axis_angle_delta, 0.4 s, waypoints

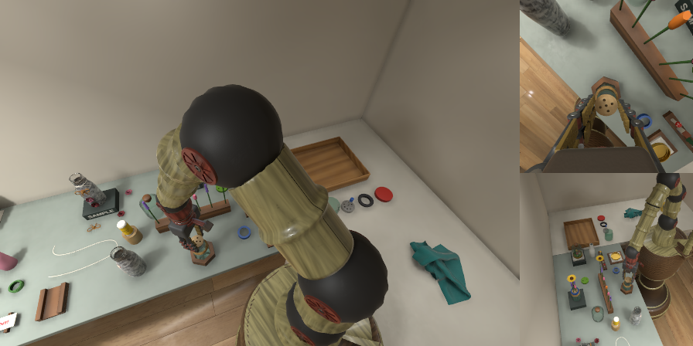R 435 131 142, 0 0 -100, 58 -82 0, 45. Camera 38 149 938, 50 -37 -78, -59 -81 0

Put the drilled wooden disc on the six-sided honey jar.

position: -0.1 0.0 -0.2; rotation: 0.37 -0.87 -0.33 0.3; gripper: 4.0
